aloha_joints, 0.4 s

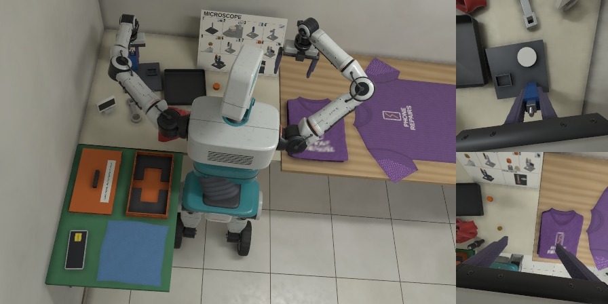R joints 152 43 -122 102 -46 97 -131, 377 -227 362, 0 0 -100, 0 -100 0, 128. L joints 98 50 -114 51 -75 80 11, 557 498 78, 0 0 -100, -23 97 0, 29. Torso joints 339. Base. Camera -817 94 1789, 48 -5 -88, 8 -99 10
[1.709, 0.880, -1.984, 0.888, -1.304, 1.390, 0.200, 0.23, 2.653, 0.752, -2.126, 1.774, -0.807, 1.700, -2.289, 1.00, 0.339, 0.000, 0.000, 0.000]

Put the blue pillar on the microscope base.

[1.708, 0.880, -1.984, 0.887, -1.304, 1.390, 0.199, 0.39, 2.653, 0.751, -2.126, 1.774, -0.807, 1.700, -2.289, 1.00, 0.339, 0.000, 0.000, 0.000]
